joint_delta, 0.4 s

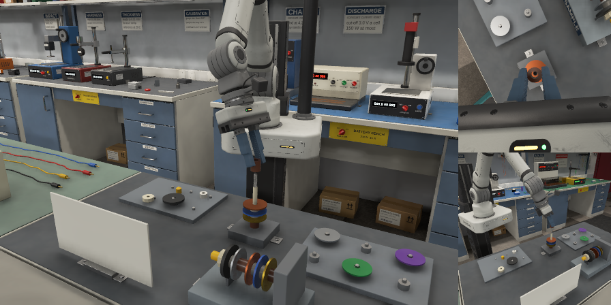R joints -1 28 104 33 37 103, 635 88 184, 25 34 -91, 80 -59 0, 21. Torso joints 504. Base. Camera 1400 225 466, -92 -23 -32, -25 97 0

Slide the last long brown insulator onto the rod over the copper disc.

R500510505511488486494 B500500500
